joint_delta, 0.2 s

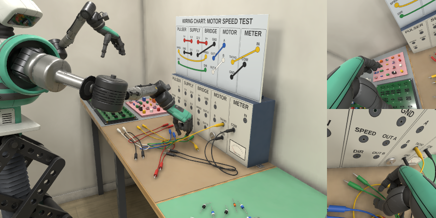R joints 60 69 -67 97 39 -75 97, 538 -441 48, 9 6 -99, 50 -86 -1, 7, tips 15 31 124, 15 63 125, 6 44 74, -10 40 66, -21 39 59. L joints 91 9 -55 97 47 -115 65, 489 -39 353, 0 0 -100, -100 0 0, 96, tips 15 12 123, 21 -106 124, 4 -106 125, -13 -107 122, -28 -104 102. Torso joints 253. Base. Camera -292 -1152 510, 67 67 -31, 70 -71 -1

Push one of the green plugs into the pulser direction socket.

R502494500493499498498499t500500500i500500500m500500500r500500499l500500500 L498502500496500505496500 B505502500
